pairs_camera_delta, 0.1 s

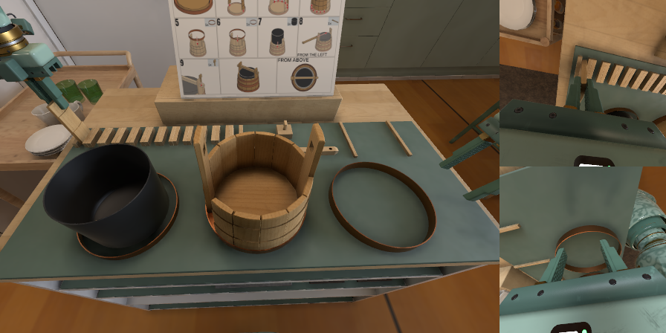R 385 21 378, -33 60 73, 4 78 -62, 60. L -450 -148 488, 4 63 78, 100 -5 -1, 9. Base. Camera 412, 0 -62 -78

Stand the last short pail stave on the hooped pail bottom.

R: position x=+0 y=+0 z=+0 | L: position x=+0 y=-3 z=-2 grip=-9 | base forward=+0 left=+0 turn_left=+0.0
